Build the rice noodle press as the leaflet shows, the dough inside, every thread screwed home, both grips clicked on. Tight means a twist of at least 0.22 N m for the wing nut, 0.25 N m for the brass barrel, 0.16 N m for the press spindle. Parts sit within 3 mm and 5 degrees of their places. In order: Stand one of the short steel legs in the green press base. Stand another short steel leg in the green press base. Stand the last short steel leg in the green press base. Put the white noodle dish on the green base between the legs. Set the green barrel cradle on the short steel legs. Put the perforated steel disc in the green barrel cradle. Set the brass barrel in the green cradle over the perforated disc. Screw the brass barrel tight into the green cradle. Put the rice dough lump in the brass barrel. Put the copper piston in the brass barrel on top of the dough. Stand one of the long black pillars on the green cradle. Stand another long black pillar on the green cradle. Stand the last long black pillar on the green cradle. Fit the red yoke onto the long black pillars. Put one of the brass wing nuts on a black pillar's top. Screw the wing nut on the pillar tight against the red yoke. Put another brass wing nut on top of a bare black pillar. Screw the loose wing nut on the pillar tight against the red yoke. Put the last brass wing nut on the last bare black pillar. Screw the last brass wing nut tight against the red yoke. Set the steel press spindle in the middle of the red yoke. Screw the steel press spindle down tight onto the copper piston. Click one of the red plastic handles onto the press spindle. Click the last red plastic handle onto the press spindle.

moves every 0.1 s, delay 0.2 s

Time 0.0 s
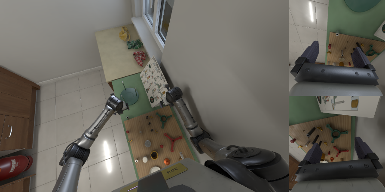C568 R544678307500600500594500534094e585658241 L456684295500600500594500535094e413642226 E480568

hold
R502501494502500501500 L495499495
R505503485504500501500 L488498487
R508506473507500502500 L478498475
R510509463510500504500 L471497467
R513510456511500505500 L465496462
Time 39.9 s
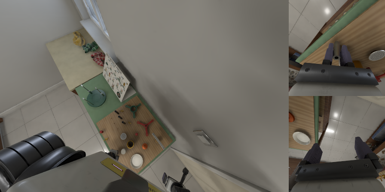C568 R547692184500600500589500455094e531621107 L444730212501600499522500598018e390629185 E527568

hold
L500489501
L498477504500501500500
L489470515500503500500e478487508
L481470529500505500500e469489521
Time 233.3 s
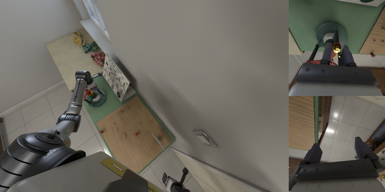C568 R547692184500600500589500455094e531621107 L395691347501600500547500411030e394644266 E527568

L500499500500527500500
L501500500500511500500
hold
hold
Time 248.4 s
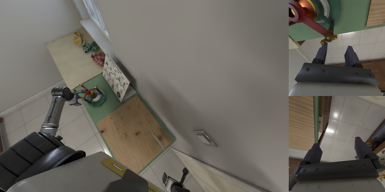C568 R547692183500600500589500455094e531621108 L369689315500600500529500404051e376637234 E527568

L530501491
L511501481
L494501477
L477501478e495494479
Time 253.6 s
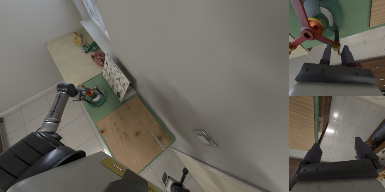C568 R547693184500600500589500455094e531621107 L374688322500600500517501402028e375636240 E527568

L556500503500509500500e514511508
L556501503500510500500e514511511
L555501504500510500500e516511513
L555502504500510500500
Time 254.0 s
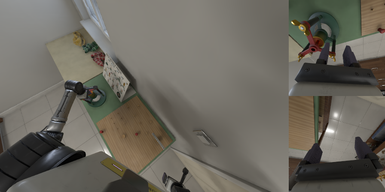C568 R547692184500600500589500455094e531621108 L394683323500600501512501401040e379639242 E527568

L556503504500510499500
L555504503499510499500
L555503503499510500500
L555503504500510500500e527512518
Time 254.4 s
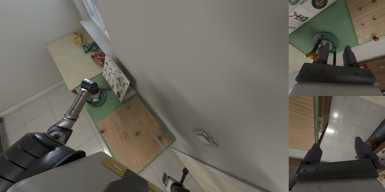C568 R547693184500600500589500455094e531621107 L417685325500600501496501400040e386644248 E527568

L555503502500510499500e530513516
L555503500500510499500e530511516
L555503499500510500500e530509515
L554503495500510500500e530508513
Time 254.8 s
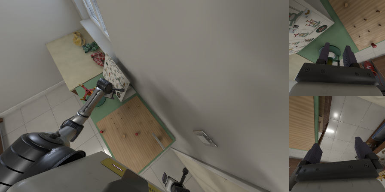C568 R547692184500600500589500455094e531621107 L441686326500600500482500402040e397649256 E527568

L550504484500510500500e525508503
L544505473500510499500e520508494
L539508464500510499500e515508486
L536510460500510500500e512508483
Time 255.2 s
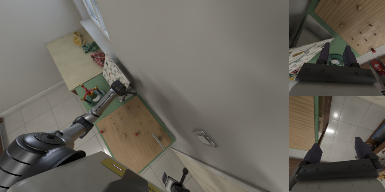C568 R547693184500600500589500455094e531621107 L464687322500600500467500406040e409653261 E527568

L534510458500510500500e512508482
L534511458500510500500e513507482
L535511458500510500500e515506483
L535511458500510499500e516506483
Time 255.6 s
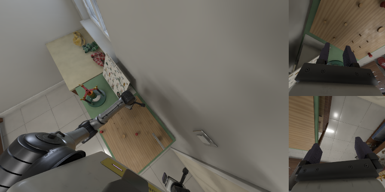C568 R547692184500600500589500455094e531621108 L479691305500600501453501412040e416656254 E527568

L535512458500509499500
L534512458499509500500
L535511459499510500500
L535511459500510500500
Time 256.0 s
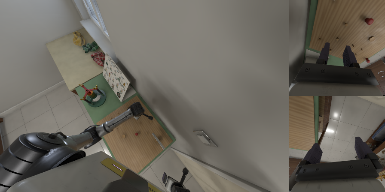C568 R547692184500600500589500455094e531621107 L494696286501600501441501419040e422658247 E527568

L534511459500510500500
L534511459500510500500e523502484
L533510461500509499500e524501484
L531510462500509499500e523500486
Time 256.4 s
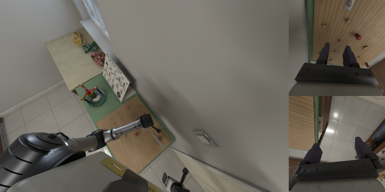C568 R547692184500600500589500455094e531621108 L509701269500600500430500429040e431660242 E527568

L526509468500508500500
L521506475500506500500
L514504484500504500500
L508503490
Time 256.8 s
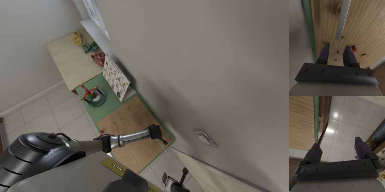C568 R547693184500600500589500455094e531621108 L522706254500600501421501438040e441660236 E527568

L504501495
hold
hold
hold
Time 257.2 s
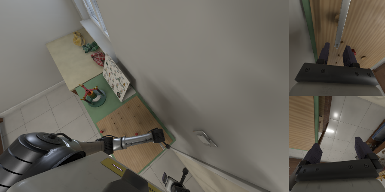C568 R547693184500600500589500455094e531621108 L525707250500600501420501440040e445660234 E527568

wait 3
L505505493
L510510486
L514513480499500500500
L515515479499499500500
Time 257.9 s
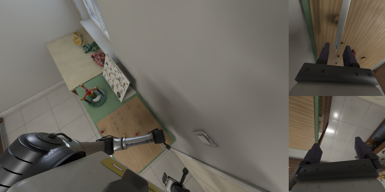C568 R547693184500600500589500455094e531621107 L527708248500600501420501440040e445660234 E527568

L512517482
L508518488
L503516495
L501511499
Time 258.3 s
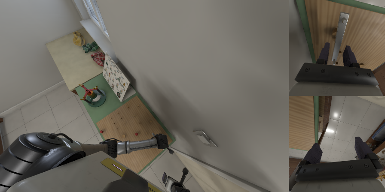C568 R547693183500600500589500455094e531621108 L532715240500600500420500440040e451659230 E527568

L500505500
hold
hold
L500500500500500500468
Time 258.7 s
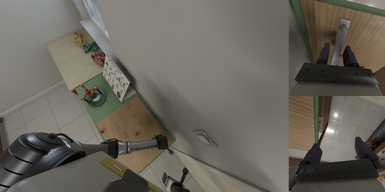C568 R547693184500600500589500455094e531621108 L533719239500600500420500440040e453659230 E527568

hold
hold
hold
hold
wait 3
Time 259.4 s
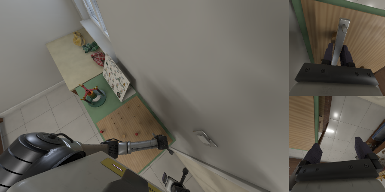C568 R547693184500600500589500455094e531621108 L533719239500600500420500440020e453659230 E527568

hold
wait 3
L500489500
L499476500500499500500
L498462502500498500500
